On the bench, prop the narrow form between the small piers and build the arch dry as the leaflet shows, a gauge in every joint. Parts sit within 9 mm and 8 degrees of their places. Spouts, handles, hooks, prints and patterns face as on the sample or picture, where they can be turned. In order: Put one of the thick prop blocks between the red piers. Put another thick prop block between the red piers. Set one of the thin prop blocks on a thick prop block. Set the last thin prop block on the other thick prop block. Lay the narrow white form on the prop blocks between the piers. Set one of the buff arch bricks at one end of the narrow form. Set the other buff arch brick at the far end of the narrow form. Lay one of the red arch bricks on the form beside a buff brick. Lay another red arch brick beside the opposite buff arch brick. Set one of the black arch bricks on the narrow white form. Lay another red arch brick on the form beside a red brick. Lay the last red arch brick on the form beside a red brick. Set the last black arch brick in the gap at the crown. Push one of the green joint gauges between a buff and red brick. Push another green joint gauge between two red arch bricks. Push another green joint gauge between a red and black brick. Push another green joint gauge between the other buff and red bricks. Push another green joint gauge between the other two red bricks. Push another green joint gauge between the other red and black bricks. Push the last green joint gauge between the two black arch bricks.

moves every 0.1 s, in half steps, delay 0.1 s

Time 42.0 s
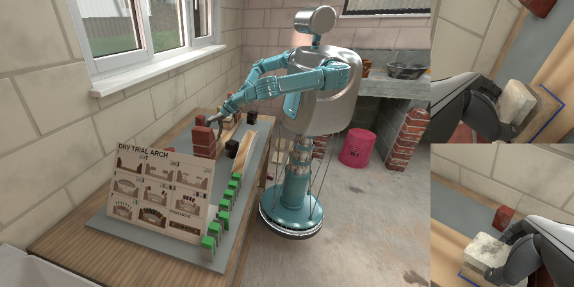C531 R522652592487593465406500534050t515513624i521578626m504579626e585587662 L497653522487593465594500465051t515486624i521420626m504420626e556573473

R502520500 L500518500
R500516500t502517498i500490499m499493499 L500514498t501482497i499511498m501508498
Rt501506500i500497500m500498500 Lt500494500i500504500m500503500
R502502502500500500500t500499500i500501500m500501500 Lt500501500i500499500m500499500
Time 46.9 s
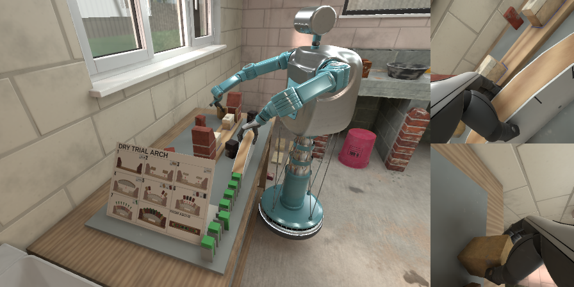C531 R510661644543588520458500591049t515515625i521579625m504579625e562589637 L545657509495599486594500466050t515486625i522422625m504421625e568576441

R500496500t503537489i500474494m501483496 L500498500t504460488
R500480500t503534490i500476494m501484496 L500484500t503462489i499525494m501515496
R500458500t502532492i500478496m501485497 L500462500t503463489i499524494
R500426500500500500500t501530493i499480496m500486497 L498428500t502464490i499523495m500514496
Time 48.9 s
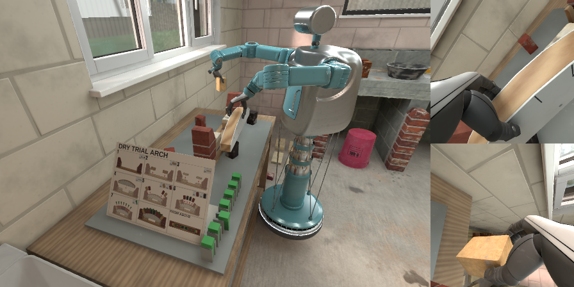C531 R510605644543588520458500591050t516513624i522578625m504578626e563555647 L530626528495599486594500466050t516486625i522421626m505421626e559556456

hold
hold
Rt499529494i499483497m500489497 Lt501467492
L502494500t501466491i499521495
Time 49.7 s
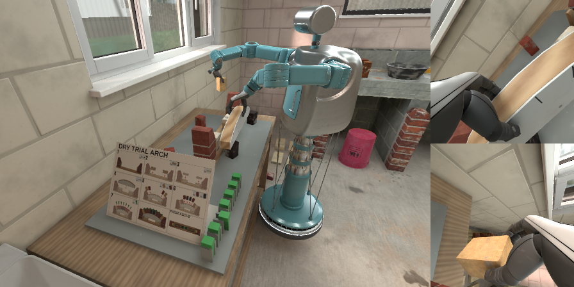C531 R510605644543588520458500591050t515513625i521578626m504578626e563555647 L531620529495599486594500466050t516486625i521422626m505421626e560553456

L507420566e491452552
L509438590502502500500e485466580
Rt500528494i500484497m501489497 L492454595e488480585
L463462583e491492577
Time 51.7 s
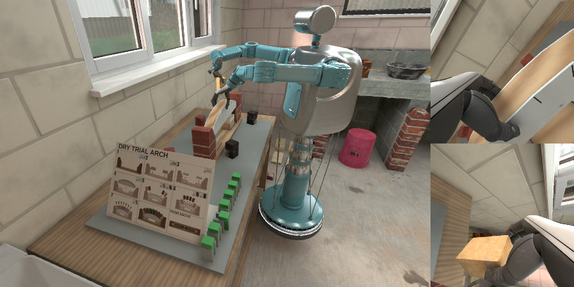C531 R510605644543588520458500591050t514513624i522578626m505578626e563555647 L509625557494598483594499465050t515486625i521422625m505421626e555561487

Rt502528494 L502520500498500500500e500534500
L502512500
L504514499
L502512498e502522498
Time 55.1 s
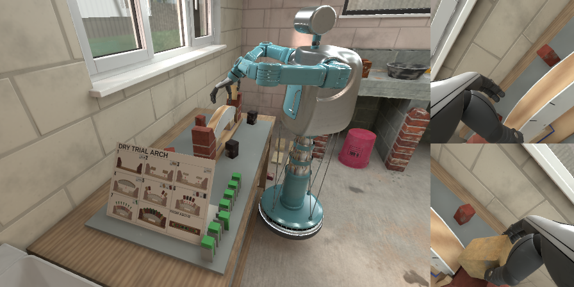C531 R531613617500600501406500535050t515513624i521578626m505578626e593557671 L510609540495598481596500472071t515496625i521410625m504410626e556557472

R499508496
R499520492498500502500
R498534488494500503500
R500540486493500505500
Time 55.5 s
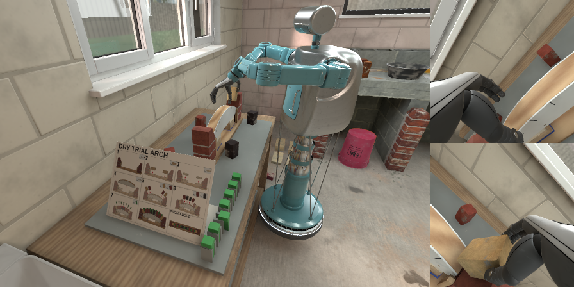C531 R530617616499600500406500535050t515513624i521578626m505578626e591559670 L509609540495598481596500472071t515496625i521410625m504410626e555557472

R500534488
R498522490
R497514492498500500500
R499512494t501522496i499487497m500492498
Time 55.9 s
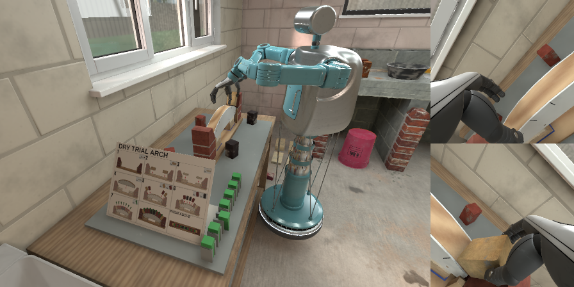C531 R530624613498600497406499535050t515513624i521578626m505578626e589561669 L509609540495598481596500472071t515496625i521410625m504410626e556557472

Rt500507500i500496500m500497500
Rt500499500i500501500m500501500
Rt501499500i500501500m500501500
Rt501499500i500502500m500502500
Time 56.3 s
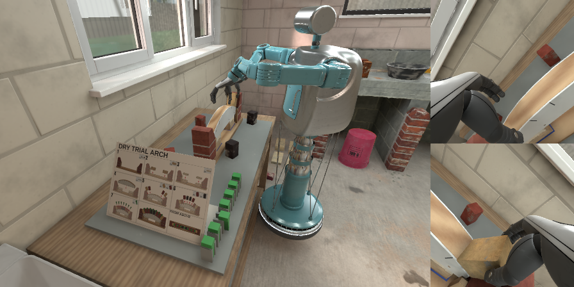C531 R530624613497600497406499535054t515510625i521580626m505580626e589561669 L510609540495598481596500472071t515496625i521410625m504410626e555557472

Rt501498500i500502500m500502500
R500496502t501495500i500506500m500505500
R504484510t500492500i500509500m500509500
R507466519t500494500
R511440531t500497500 L500500500
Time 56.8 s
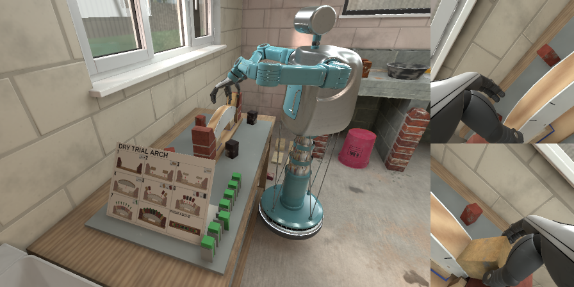C531 R530622614497600497406499535067t515505625i521587626m505587626e592561671 L509609540495598481596500472071t515496625i521410625m504410626e555557472

R512424536
R511432531t500501500
R510452521
R504476510
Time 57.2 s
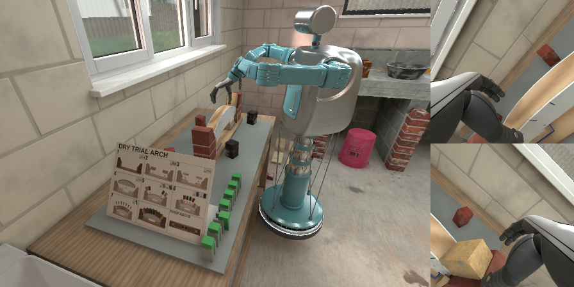C531 R533608621497600497406499535071t515504625i521589626m505590626e601559674 L510609540495598481596500472071t515496625i521410625m504410626e555557472

R501492504
hold
hold
B500501500
B502506497
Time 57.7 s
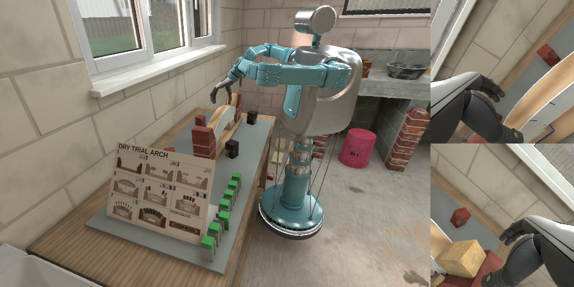C531 R533606622497600497406499535070t515504625i521589626m505590626e602559674 L509609540495598481596500472071t515496625i521410625m504410626e556557472

B505516493
B509527489
B512537486
B515546482
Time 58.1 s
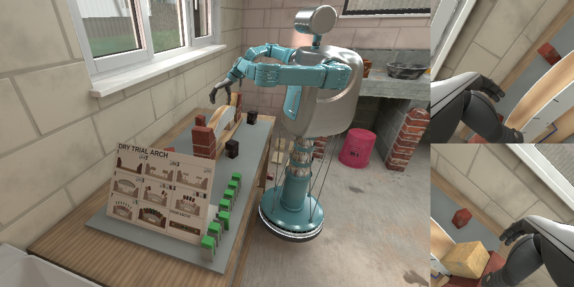C531 R533606616497600497407499537070t515504625i521589626m505590626e603559664 L507609535494598481595500470071t515496625i521410625m504410626e550557463

B517552479
B519557476
B520559475
B521560476
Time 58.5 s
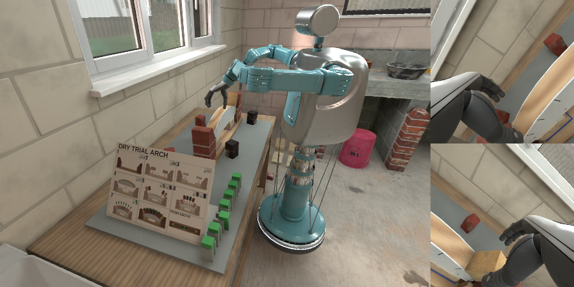C531 R531606599497600497410499543070t515504625i521589626m505590626e604559641 L500609520493598481593500463071t515496625i521410625m504410626e538557445

B520558477
B518555478
B516549480
B514541482
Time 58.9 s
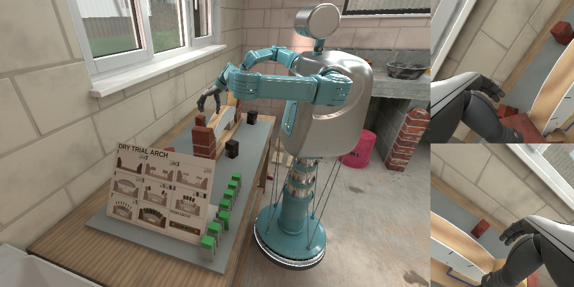C531 R527606580497600497413499550070t515504625i521589626m505590626e604559618 L491609503492598482590500457071t515496625i521410625m504410626e524557427

B511532486
B507523491
B504512495
R502500502
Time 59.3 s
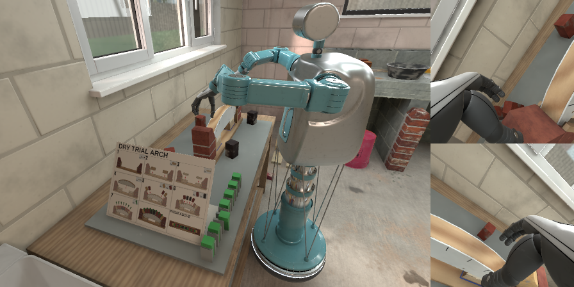C531 R525606571497600498415499553070t515504625i521589626m505590626e603559608 L486609496491598482588500453071t515496625i521410625m504410626e517557419

hold
hold
hold
hold
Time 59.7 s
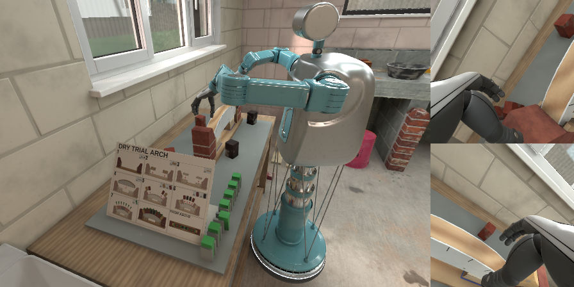C531 R525606571497600497415499553070t515504625i521589626m505590626e603559608 L486609497491598482588500453071t515496625i521410625m504410626e517557420

hold
hold
hold
hold
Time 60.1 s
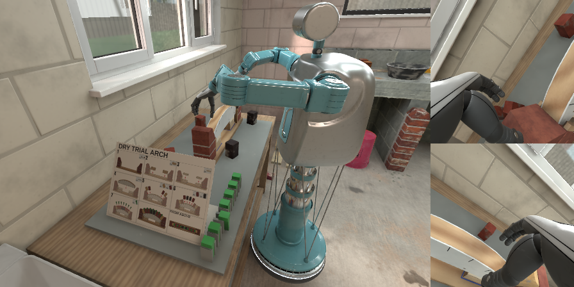C531 R525606571497600497415499553070t515504625i521589626m505590626e603559608 L486609496491598482588500453071t515496625i521410625m504410626e517557420

R485508507 L499488492
R468516516502500498500 L497478480500498500500
R446528527506500497500 L490490455500496500500
R427536535508500497500 L484510432498496500500
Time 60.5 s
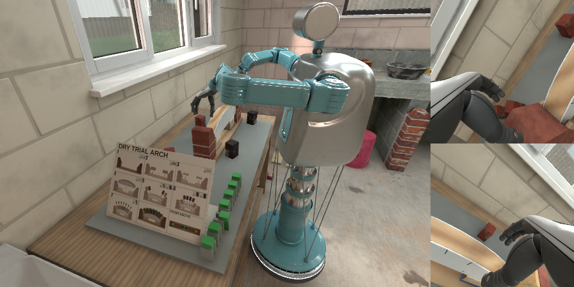C531 R521608573498600498415499553070t515504625i521589626m505590626e598559608 L485606493491598482589500454071t515496625i521410625m504410626e517556415

R418542540509500494500 L481528414498494500500
R414544543509500494500 L480538408498492500500e507516422
R412544543511498494500 L482544408498490500500e511516423
R410544544513498494500e422500471 L482544408498490500500e516516426
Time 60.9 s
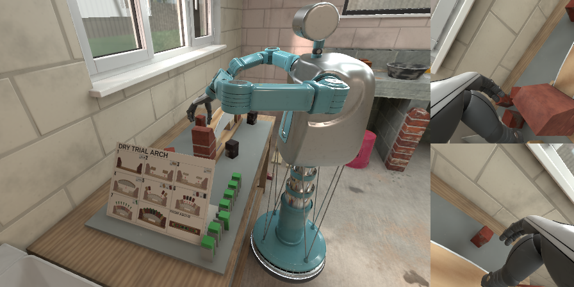C531 R503617582503600505415500553070t515504625i521589626m505590626e584560604 L481612475491598481591500458071t515496625i521410625m504410626e518559399

R410546544513500494500 L480548408496490501500e517520434
R410544542513500494500 L481554414496490501500e519524442
R416552541513498494500 L486570429498490502500e515532459
R421560538511498494500 L491584447498490502500
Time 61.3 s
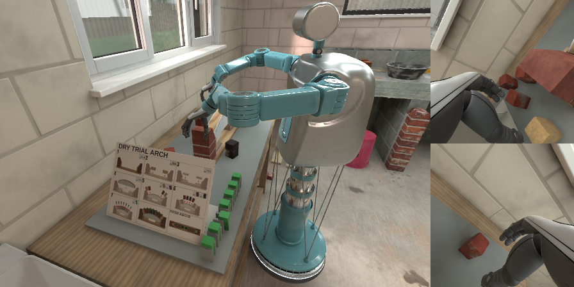C531 R484627592509599514415500552070t515504625i521589626m505590626e567562595 L478624456492597478594500465071t515496625i521410625m504410626e522564386

R436574531510500496500 L494592466498492500500
R453580522510500496500 L495590483498494500500
R476568512 L499572492498496500500
R491548506 L500548498
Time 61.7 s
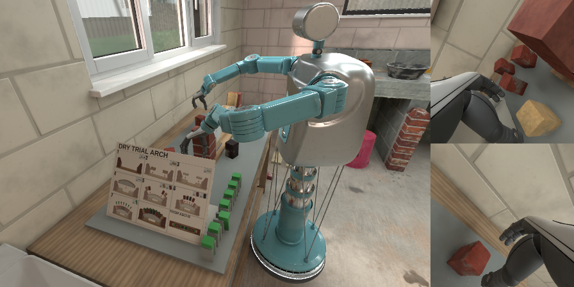C531 R472643598513597520415501552070t515504625i521589626m505590626e555571585 L476643449493597476596500471071t515496625i521410625m504410626e523574386

R498526502502500502500 L500524500
L502508500
hold
L500500498500498500500
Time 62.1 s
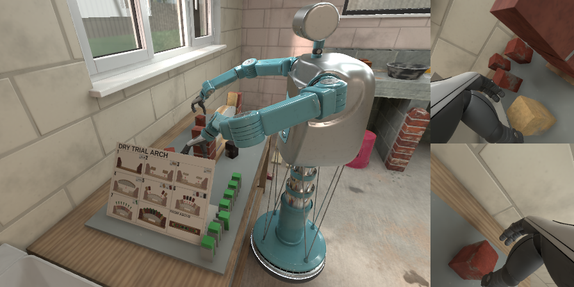C531 R472647598513597521415500552070t515504625i521589626m505590626e555573583 L476647449493597476596500471071t515496625i521410625m504410626e523576386

hold
R498502500 L500502502
R498514500 L500512502
R500528500 L498528500e499508508
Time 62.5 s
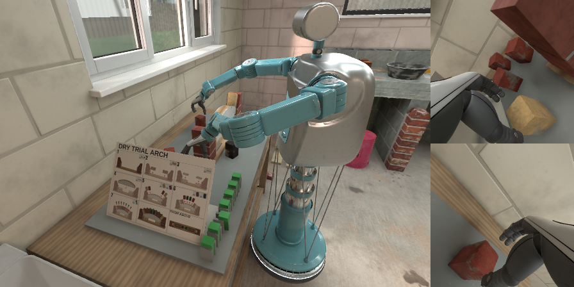C531 R472648599512597521415499552070t515504625i521589626m505590626e554574583 L476648449493597476596500472071t515496625i521410625m504410626e523577387

R500546502 L498546500e500518512
R498556502t500502500i500499500m500497500 L500556502t500498500i500502500m500503500e500528514
R500552502t500507500i500493500m500492500 L502550502t500493500i500508500m500508500
R500536500t500511500i500490500m500488500 L500534500t500489500i500512500m500512500
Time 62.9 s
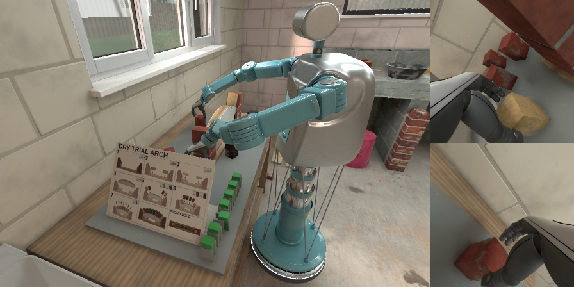C531 R472658599513597521415500552069t515505625i521589626m505588626e553580579 L476658449493597476596500472069t515495625i521411625m504412626e523582389

R500516500t500511500i500490500m500488500 L500516500t500489500i500512500m500512500
Rt500510500i500490500m500494500 Lt500490500i500505500m500506500
Rt500498500i500500499m500499499 Lt500495499i500504499m500502499
Rt501513499i499492499m500494498 Lt501479497i500513498m500507498
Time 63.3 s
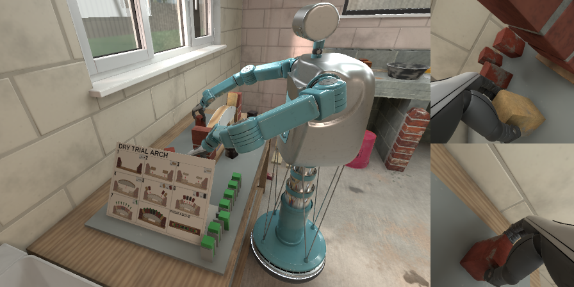C531 R472661599512597521415499552053t515511625i521580626m505580626e552582578 L476661449493597476596500472053t515488625i521421625m504420626e524583390

Rt502529494i499482496m500489496 Lt503465491i499523495m500512496
Rt503541488i499474494m500484495 Lt503461489i499525494m500514496
Rt503539489 Lt503459488i499527493m500516496
Rt503540488i499472493m500482496
Rt503539488 Lt503461488
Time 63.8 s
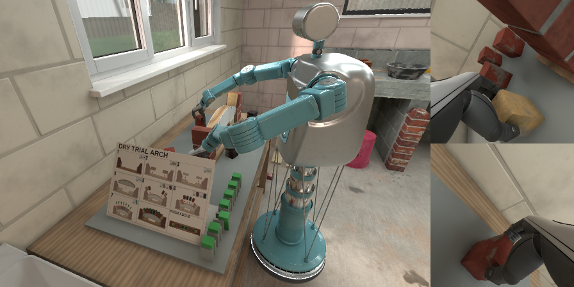C531 R472661599512597521415500552049t515515625i521579625m504579625e552582578 L476661449493597476596500472050t515486624i521422625m504421625e524583390

R500498500t503537489i500474494m500483496 L500498500t503463490i500526494
R500486500t502534491i500476495m500484496 L500482500t503466491i500524495m501514497
R500470500t501530493i500479496m501486497e502476510 L500462500t502469492i500522495m501513497
R500442500500502500500t501528494i499481497m501487497e505460517 L498428500504502501500t501471493i499519496m500512497
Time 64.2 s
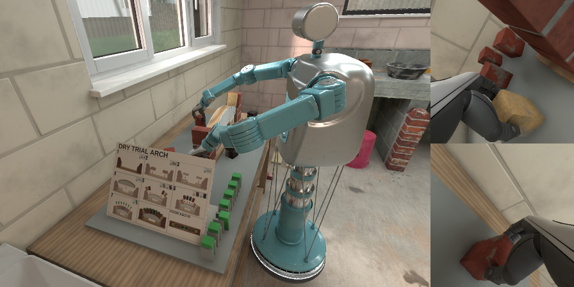C531 R472659599513597521415500552049t516514625i521578625m504578626e553580579 L476658449493597476596500472050t516486625i522422625m505421625e523581389

R502422498t500526495i500483497m500489497e508454525 L500400502508502499500t501473495i499518497m500511498
R502414498t500524495i500484497e513454526 L500388502511502496500t501475495i499517497m500510498
R500420500t500522496i500485498m500490498e510458521 L500386502513502496500i499516497
R500436500i499486498e509468515 L501386504515502495500t501476495
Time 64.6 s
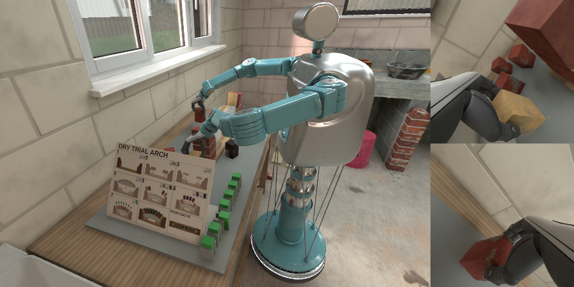C531 R472643599513597521415500553050t516513625i521578625m504578626e555570584 L476636450495599484595500470051t516487624i521422625m504421626e524570382

R500458500t500526495i499484497m500489497e505478507 L503388508517502495500t501474495i499517497
R500476498t500529494i499482497m500488497 L502390514519502495500t501471494i500519496m500511497
Rt501531493i500481496m500487497 L504394522519502493500t501469493i500520496m500512497
Ri500480496 L506404537519502493500
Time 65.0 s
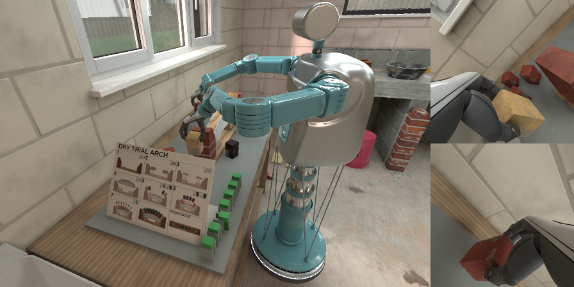C531 R472637599513597521415500553050t515513625i521578626m504578626e556567585 L477614453499600497595500469050t516487624i521422625m504421625e526561377

Rt501531493 L511418555517502493500e490468522
L515434575517502493500e482470539
L517442586517502495500e480476548
Rt501530493i499482496 L517448590517500495500
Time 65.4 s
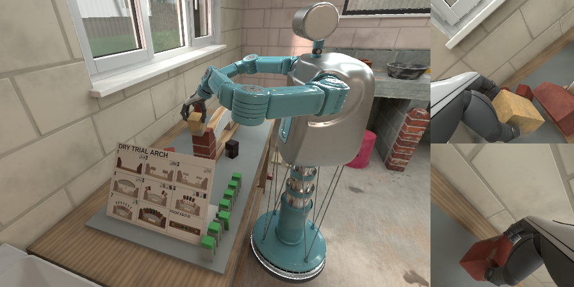C531 R471637599513597521415500553050t515513625i521578626m504578626e556567585 L480599469504599510594500467050t515487624i522422625m504421626e523555385

L519462586515500495500
L520494582513502496500t503470493
Rt500529494m500488497 L521530574511502496500
L519560562508500499500e488534538
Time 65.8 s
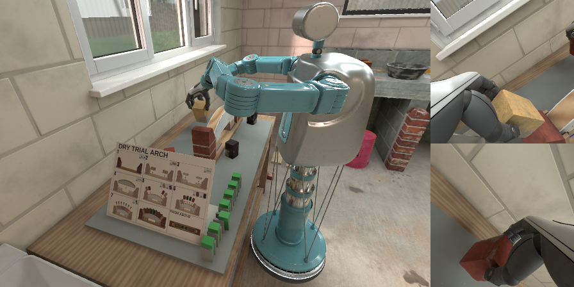C531 R472637599513597521415500553050t515513624i521578625m504578626e556567585 L484598487508598520594499466050t515487624i522422625m504421625e519557397

L516572548506500499500e492538534
L514562534e494532525
L510542521e497522517
Rt501528494i500483497 L506518509
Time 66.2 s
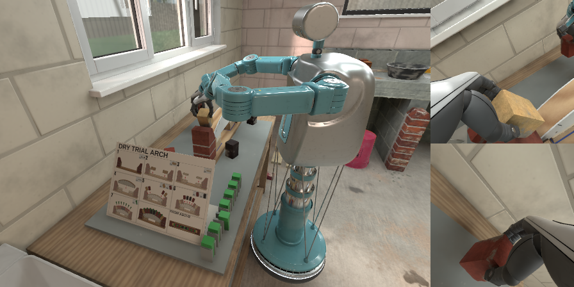C531 R472638599513597521415500553050t515513624i521578625m504578626e556568585 L487612495509597522594499466050t515487624i522422625m504421625e517563403

hold
hold
hold
L502508502502500500500
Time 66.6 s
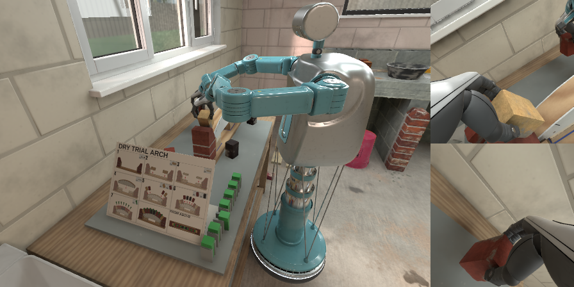C531 R472637599513597521415500553050t515513624i521578625m504578626e556567585 L487612496508597522594499466050t515487624i522422625m504421625e517564403

L503522506504500499500t503471494i499519496m500511497
L505536507506498497500
L505542507508498497500
L505538507508498499500
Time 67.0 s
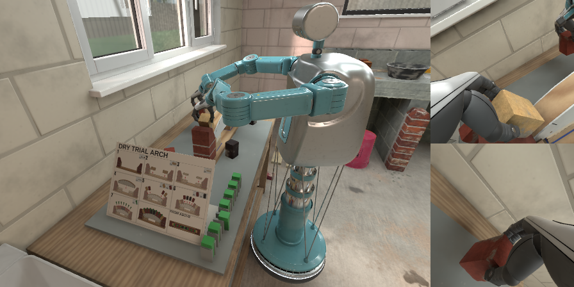C531 R472637599513597521415500553050t515513624i521578625m504578626e556568585 L488620498510596526594499467050t515487624i521422625m504422625e518569404

L503526506506498499500
L503514506
L503512506t502477496i499514497m500508498
Lt501492500i500505500m500503500
